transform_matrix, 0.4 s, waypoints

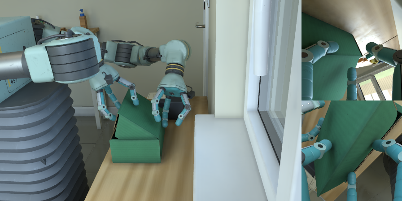R 423 2 915, 43 2 -90, -90 -4 -43, 78, tips 0 -46 147, 41 24 146, -41 24 147. L 564 -13 877, -12 -66 -74, 97 -23 4, 55, tips 0 36 147, 31 -16 147, -31 -17 146. Base. Camera 664 -863 1319, -16 90 -40, 99 14 -7
right matrix: 0.041 -0.900 0.434 0.423 -0.999 -0.038 0.017 0.002 0.001 -0.434 -0.901 0.915; gripper: 0.078; thumb: 0.000 -0.046 0.147; index: 0.041 0.024 0.146; middle: -0.041 0.024 0.147
left matrix: 0.195 0.973 -0.124 0.564 0.717 -0.227 -0.659 -0.013 -0.669 0.040 -0.742 0.877; gripper: 0.055; thumb: 0.000 0.036 0.147; index: 0.031 -0.016 0.147; middle: -0.031 -0.017 0.146
base: 0.000 0.000 0.000

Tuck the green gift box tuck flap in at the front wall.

right matrix: 0.040 -0.925 0.379 0.429 -0.999 -0.036 0.018 0.003 -0.003 -0.379 -0.925 0.896; gripper: 0.077; index: 0.041 0.023 0.147; middle: -0.041 0.023 0.147
left matrix: 0.191 0.974 -0.124 0.564 0.716 -0.224 -0.661 -0.013 -0.672 0.037 -0.740 0.877; gripper: 0.056; index: 0.031 -0.021 0.147
